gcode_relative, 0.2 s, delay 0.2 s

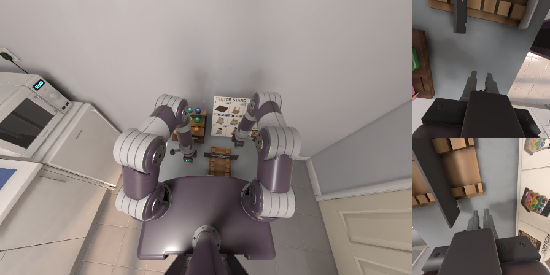R 432 -207 81, 1 1 -100, 99 -10 1, 13. L 327 100 94, 0 0 -100, -100 10 0, 22. Base. Head 0 60. Camera 10 -1 925, 50 0 -87, 0 -100 0

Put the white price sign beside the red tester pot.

T1 G91 G1 X-0.8 Y-3.2 Z-5.1
T2 G91 G1 X-16.7 Y-23.9 Z-2.8
